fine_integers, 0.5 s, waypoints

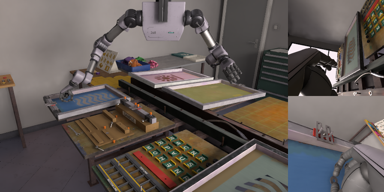R 191 -702 13, 0 0 -100, 14 -99 0, 5, tips 15 31 108, 22 58 110, 5 44 68, -11 40 60, -27 37 55. L 427 413 282, 42 53 -74, -90 36 -26, 96, tips 15 12 123, 26 -105 124, 5 -106 125, -16 -106 122, -40 -102 103. Base. Camera 1685 23 668, -93 -9 -36, -9 100 0
19065,-70170,1319,-31296,-2176,55,471,1528,3106,10841,2182,5760,10965,500,4394,6831,-1142,3996,5987,-2709,3747,5539,42692,41348,28207,-14442,19323,2355,9600,1503,1199,12309,2592,-10543,12443,500,-10620,12530,-1612,-10633,12168,-3972,-10203,10318,0,0,0

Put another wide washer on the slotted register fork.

19039,-70154,2956,-31280,-2176,55,0,1643,3607,10703,2186,5291,10733,500,4393,6506,-1150,4154,5773,-2709,3796,5323,42686,41333,28198,-14442,19322,2357,9600,1500,1195,12309,2592,-10540,12444,500,-10617,12531,-1612,-10633,12168,-3972,-10201,10319,-2,-10,0
